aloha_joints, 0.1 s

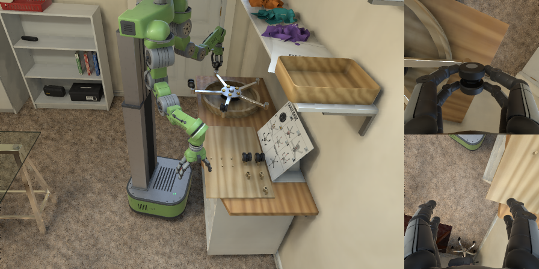R joints 52 -21 79 53 124 143 41, 326 -511 975, 0 0 -100, 86 52 0, 126, tips 18 -74 147, 18 74 147, -18 74 147, -18 -74 147. L joints 67 23 26 58 130 136 3, 280 675 933, 0 -1 -100, -51 86 -1, 42, tips 19 29 145, 18 -29 146, -18 -29 146, -18 30 145. Torso joints 787. Base. Camera 445 -1405 1978, -8 75 -65, 98 17 7
[1.178, 0.395, 0.457, 1.005, 2.261, 2.367, 0.046, 0.33, 0.019, 0.029, 0.145, 0.018, -0.029, 0.146, -0.018, -0.029, 0.146, -0.018, 0.030, 0.145, 0.908, -0.373, 1.370, 0.927, 2.165, 2.490, 0.713, 1.00, 0.018, -0.074, 0.147, 0.018, 0.074, 0.147, -0.018, 0.074, 0.147, -0.018, -0.074, 0.147, 0.787, 0.000, 0.000, 0.000]

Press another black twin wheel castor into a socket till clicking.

[1.177, 0.403, 0.418, 1.005, 2.298, 2.313, 0.083, 0.21, 0.019, -0.005, 0.130, 0.018, 0.020, 0.118, -0.018, 0.019, 0.119, -0.018, -0.020, 0.118, 0.907, -0.373, 1.370, 0.927, 2.165, 2.490, 0.714, 1.00, 0.018, -0.074, 0.147, 0.018, 0.074, 0.147, -0.018, 0.074, 0.147, -0.018, -0.074, 0.147, 0.787, 0.000, 0.000, 0.000]
